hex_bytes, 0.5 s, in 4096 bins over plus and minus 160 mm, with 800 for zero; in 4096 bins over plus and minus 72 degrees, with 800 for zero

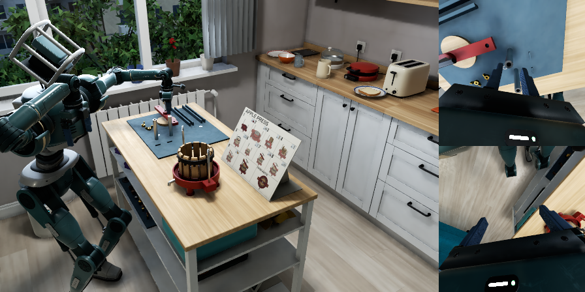R -533 640 1224, -1 100 0, 26 0 97, 110. L -287 827 1879, 1 100 0, 0 0 -100, 37. Base. Camera 1000, 0 49 87, 100 1 0

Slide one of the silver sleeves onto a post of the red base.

8008008008008008000007E97D48B1800800800A94800800800
